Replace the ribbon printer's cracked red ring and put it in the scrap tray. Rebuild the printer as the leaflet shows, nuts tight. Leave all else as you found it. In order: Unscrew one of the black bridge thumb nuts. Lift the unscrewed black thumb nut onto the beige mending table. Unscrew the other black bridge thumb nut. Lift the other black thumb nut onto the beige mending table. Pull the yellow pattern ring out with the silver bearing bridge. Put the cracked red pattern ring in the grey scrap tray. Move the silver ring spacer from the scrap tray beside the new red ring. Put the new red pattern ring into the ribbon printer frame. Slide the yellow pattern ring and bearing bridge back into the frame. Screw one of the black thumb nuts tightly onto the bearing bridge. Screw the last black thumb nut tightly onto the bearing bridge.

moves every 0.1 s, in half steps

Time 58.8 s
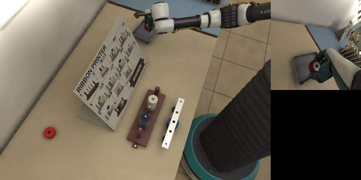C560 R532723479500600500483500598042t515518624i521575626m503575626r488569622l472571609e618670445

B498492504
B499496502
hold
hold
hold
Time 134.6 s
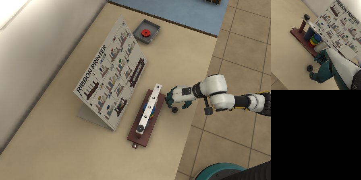C560 R562726362500600500401500514043t515517624i521576625m504576625r488576622l473578609e658713359

hold
hold
R500512500t500502500i500499500r500498500l500498500
R500530500t501510499i500495500m500498500
R500538500t500502500i500499500m499500500
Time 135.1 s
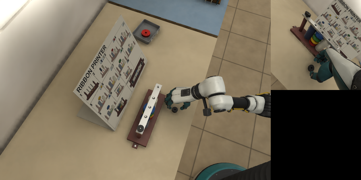C560 R561730362500600500401500514036t516523624i521573625m504575625r488575622l473577609e659714358

R501534499t501512498i500494499m500496499
R501528499t499497500i500501500m500499500
R501522499
R501510499t499493501
hold
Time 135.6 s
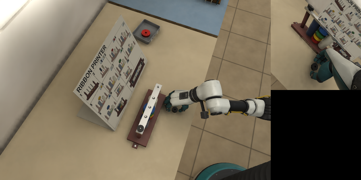C560 R561737362500600500401500514038t515520624i521573625m504574625r488574622l473577609e661716355

hold
Rt500505500i500495500m500495500r500495500l500495500
hold
Ri500495500m500495500r500495500l500495500
Rt500504500i500495500m500495500r500495500l500495500
Ri500495500m500495500r500495500l500495500
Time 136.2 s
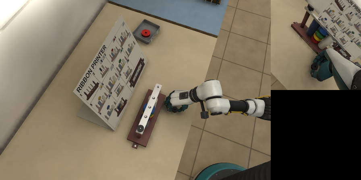C560 R561737362500600500401500514027t515525624i521567625m504568625r488568622l472570609e661716355

Rt500503500i500495500m500495500r500495500l500495500
Rt500504500i500495500m500495500r500495500l500495500
Rt500499500i500500499m500495500r500495500l500495500
Rt501507498i500496498m500499499r500495500l500495500
Rt502516495i500493497m500498498
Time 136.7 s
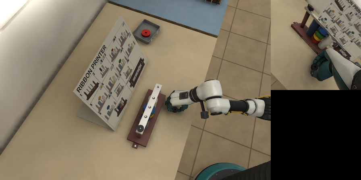C560 R561736362500600500401500514021t515527624i521563625m504563625r488559622l472561609e661716355

R501494499
R501474499500496500500t501514496i499492498
R500446497500492500500m500495498
R500416497500486500500i499491498
R501396499500478500500t501513497
